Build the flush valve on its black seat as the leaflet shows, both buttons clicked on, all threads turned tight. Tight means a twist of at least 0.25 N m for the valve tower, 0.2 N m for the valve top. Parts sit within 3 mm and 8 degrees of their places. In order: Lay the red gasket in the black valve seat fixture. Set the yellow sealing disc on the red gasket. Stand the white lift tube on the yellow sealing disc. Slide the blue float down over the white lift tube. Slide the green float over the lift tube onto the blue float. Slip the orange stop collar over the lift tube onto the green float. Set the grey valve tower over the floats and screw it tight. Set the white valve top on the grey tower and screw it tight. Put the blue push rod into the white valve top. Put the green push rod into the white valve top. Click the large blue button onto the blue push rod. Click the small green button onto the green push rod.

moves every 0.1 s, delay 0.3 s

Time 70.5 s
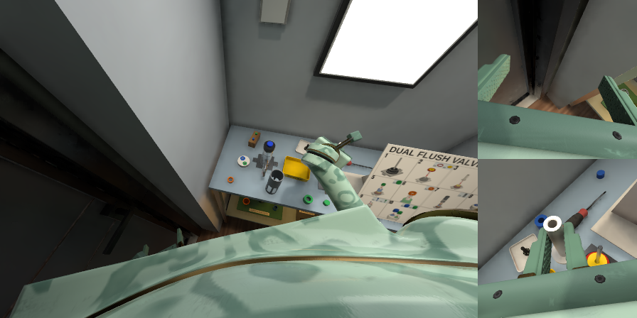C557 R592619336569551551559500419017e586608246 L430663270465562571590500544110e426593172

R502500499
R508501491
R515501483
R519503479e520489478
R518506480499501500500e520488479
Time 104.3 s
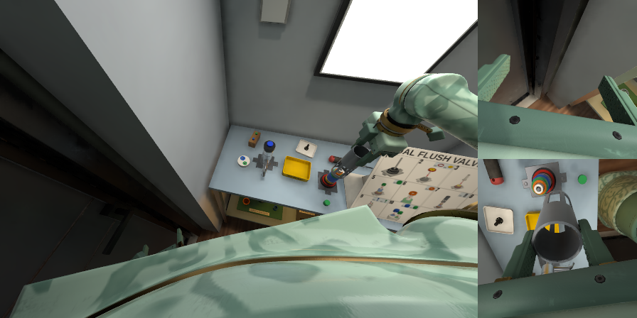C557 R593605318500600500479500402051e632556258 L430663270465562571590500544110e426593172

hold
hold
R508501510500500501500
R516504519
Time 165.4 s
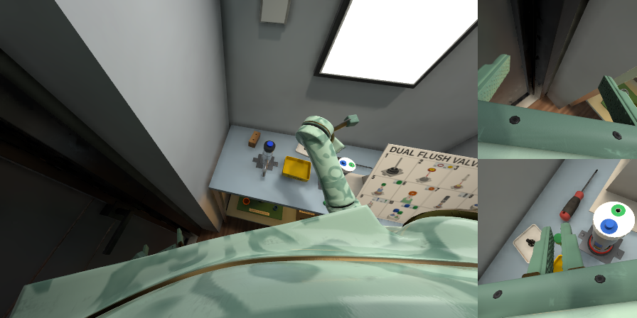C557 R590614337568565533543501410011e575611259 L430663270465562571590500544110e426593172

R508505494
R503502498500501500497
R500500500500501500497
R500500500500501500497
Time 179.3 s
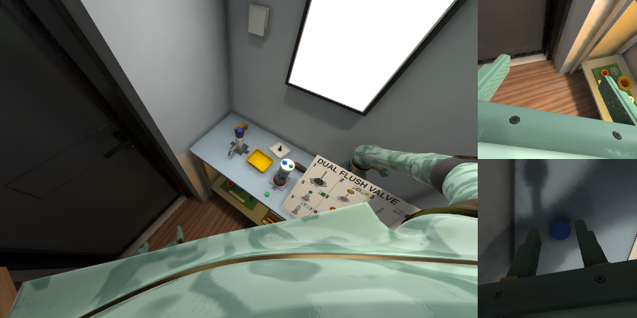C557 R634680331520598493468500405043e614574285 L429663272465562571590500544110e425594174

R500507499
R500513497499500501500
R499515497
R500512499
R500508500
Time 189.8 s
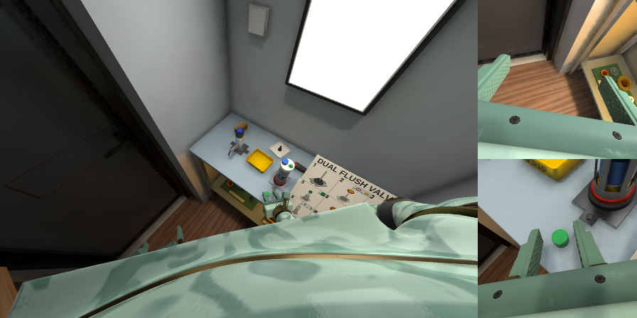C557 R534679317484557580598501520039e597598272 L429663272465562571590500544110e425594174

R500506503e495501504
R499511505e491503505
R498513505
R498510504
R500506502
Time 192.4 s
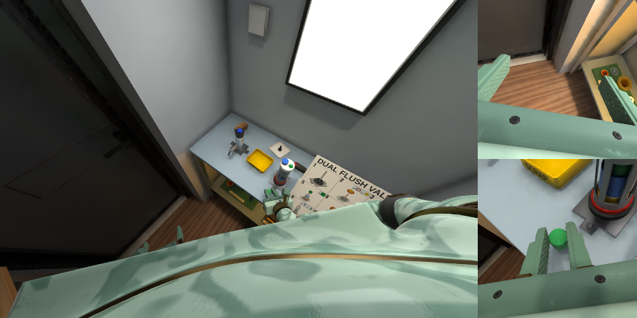C557 R535671320484558580598501520022e603594274 L429663272465562571590500544110e425594174

R520450515
R518454514
R514461511
R510477508500499499500
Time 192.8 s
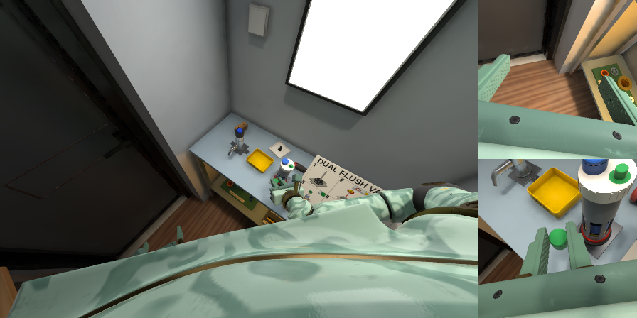C557 R539652323484558580598500520022e611584276 L429663272465562571590500544110e425594174

R507492506
hold
hold
hold
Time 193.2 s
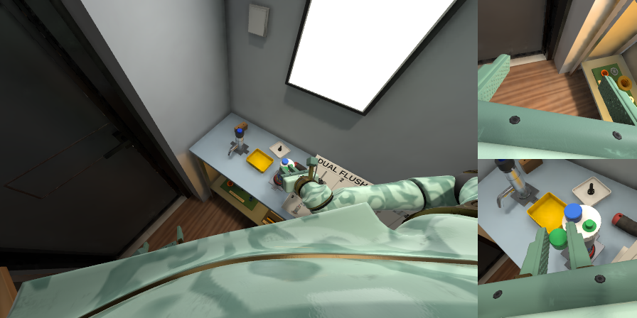C557 R546636328483558580598500520022e620572277 L429663272465562571590500544110e425594174

R510500508501501501500
R519502517
R521505519501500501500
R516508515
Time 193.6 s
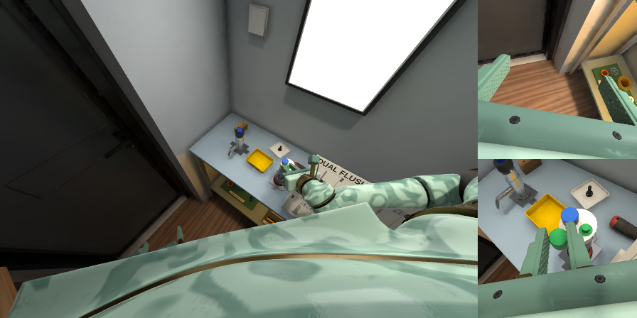C557 R547637329483558580598500520022e620571277 L429663272465562571590500544110e425594174

R509510508
R503510503
R500511500
R500510499
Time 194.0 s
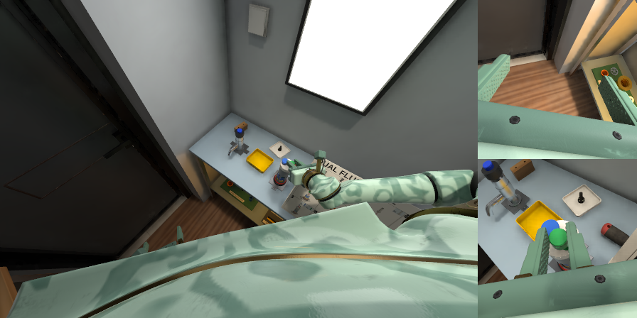C557 R554639336483557581598501520022e622568277 L429663272465562571590500544110e425594174

R500506499
R500502500
R500502500500500500500
hold
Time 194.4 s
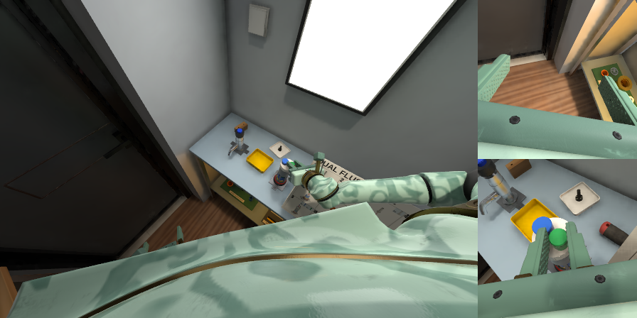C557 R555643336483556581598501520022e621570277 L429663272465562571590500544110e425594174

hold
R500505500
R500508500
R500511500
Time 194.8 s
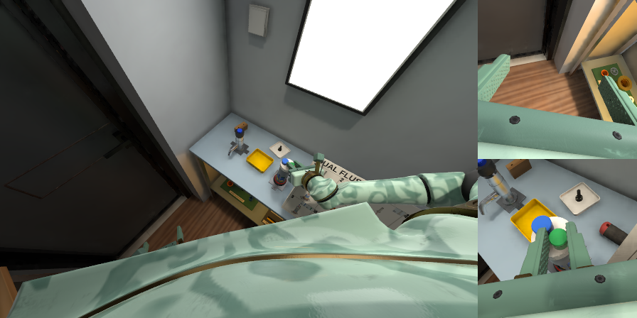C557 R555643336483556581598501520022e621570277 L429663272465562571590500544110e425594174

R500514500
R500513500
hold
hold
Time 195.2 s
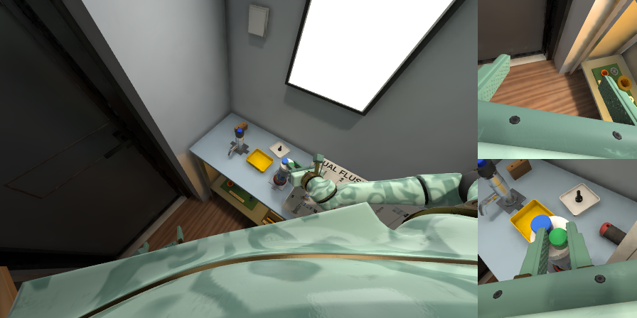C557 R555644337483555582598500520023e621571277 L429663272465561571590500544110e425594175

R500507500
R500504500
R500501500
R500499500
R500498500
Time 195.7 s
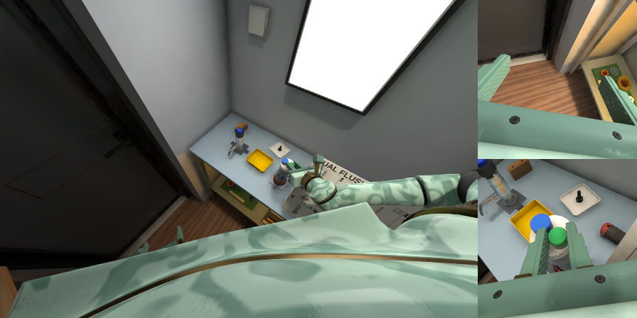C557 R555645337483554582598501520022e621571277 L429663272465561571590500544110e425594175

hold
hold
R500498500500500500510
R500498500500500500509
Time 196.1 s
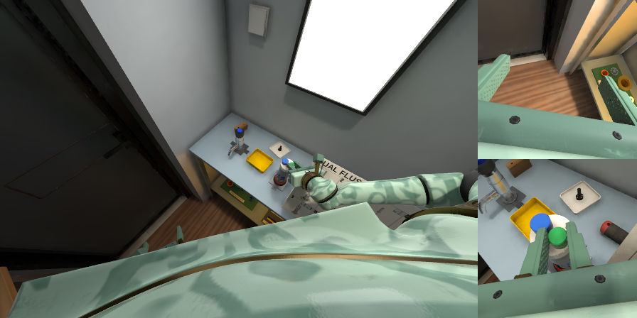C557 R555644336483556581598501520022e621571277 L429663272465562571590500544110e425594174

hold
hold
hold
hold
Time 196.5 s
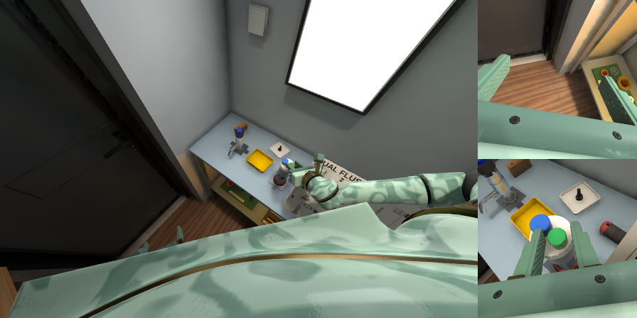C557 R555644336482556581598501521031e621570277 L429663272465562571590500544110e425594174

hold
hold
R501492489
R500484477500500500529
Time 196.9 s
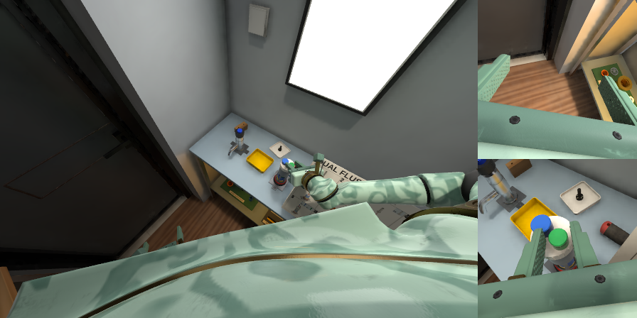C557 R555644336483556581598501520031e621570277 L429663272465562571590500544110e425594174

R488478470
R474476469e496508500
R464475470
R463476472
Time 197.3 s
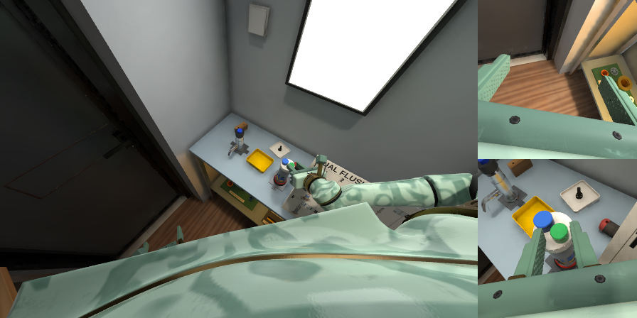C557 R555641331483557581598501520036e623568275 L429663272465562571590500544110e425594174

R470480473
R478484474
R488491484
hold
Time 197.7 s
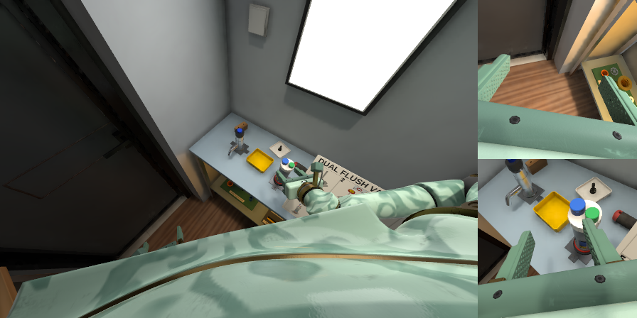C557 R541629318483557581598501520060e618577274 L429663272465562571590500544110e425594174

R499500500
hold
hold
hold
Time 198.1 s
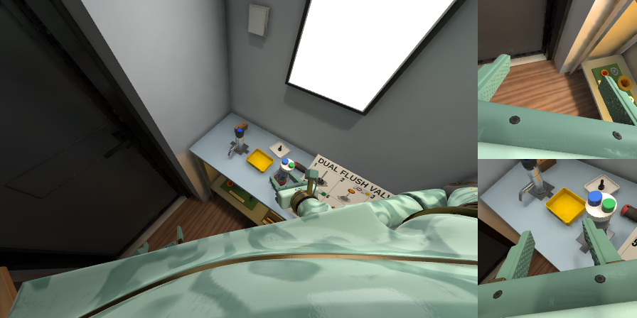C557 R536626313483556581598501520060e616580273 L429663272465562571590500544110e425594174

hold
hold
hold
hold
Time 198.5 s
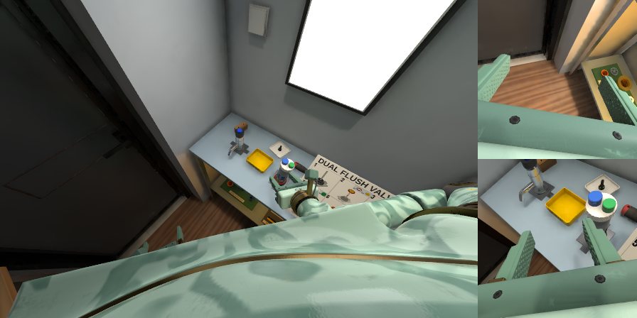C557 R536626312483556581598501520060e616580273 L429663272465562571590500544110e425594174

hold
hold
hold
hold
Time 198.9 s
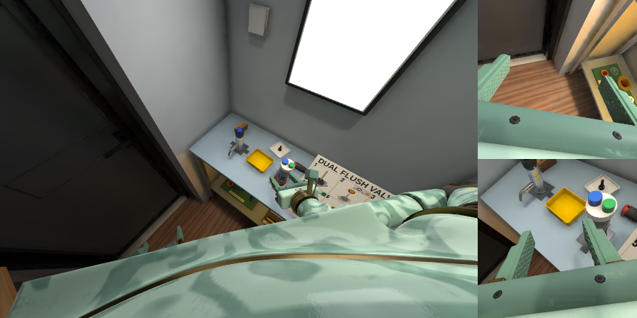C557 R536626312483556581598501520060e616580273 L429663272465562571590500544110e425594174

hold
hold
